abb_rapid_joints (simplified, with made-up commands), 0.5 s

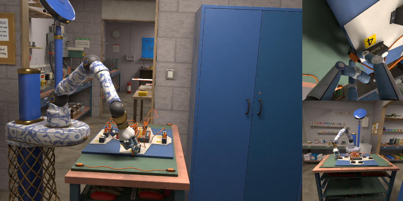R joints 7 44 -15 96 50 43 -108, 596 -85 47, 26 29 -92, 55 74 39, 24, tips 0 28 102, 19 10 149, -9 4 147. Torso joints 572. Base. Camera 1186 -1442 555, -34 93 -15, 93 35 4
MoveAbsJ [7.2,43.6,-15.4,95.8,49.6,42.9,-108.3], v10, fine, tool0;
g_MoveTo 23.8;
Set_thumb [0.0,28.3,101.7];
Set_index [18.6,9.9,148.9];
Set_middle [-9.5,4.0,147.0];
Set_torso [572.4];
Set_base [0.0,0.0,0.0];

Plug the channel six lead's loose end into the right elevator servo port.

MoveAbsJ [6.9,44.3,-15.5,95.8,49.5,42.0,-108.2], v10, fine, tool0;
g_MoveTo 9.1;
Set_thumb [0.0,28.4,101.8];
Set_index [8.2,-4.2,143.3];
Set_middle [0.3,7.1,143.6];
Set_base [0.1,0.0,0.0];
